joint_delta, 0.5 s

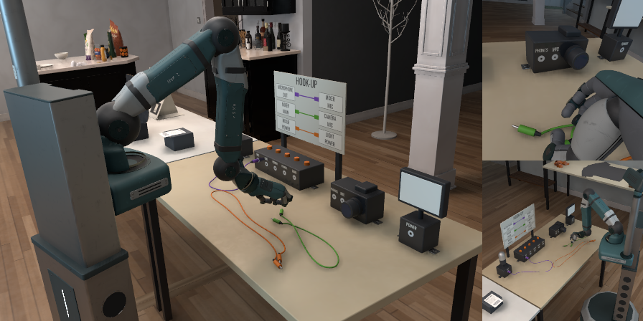R joints 27 50 137 -55 46, 468 -167 61, 47 25 -85, 47 -88 0, 10, tips 17 29 107, 17 65 108, 6 43 74. Torso joints 695. Base. Camera -491 -945 672, 68 65 -35, 67 -74 -6

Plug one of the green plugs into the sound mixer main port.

R468583406511500501t500500500i500500500m500500500 B500500500
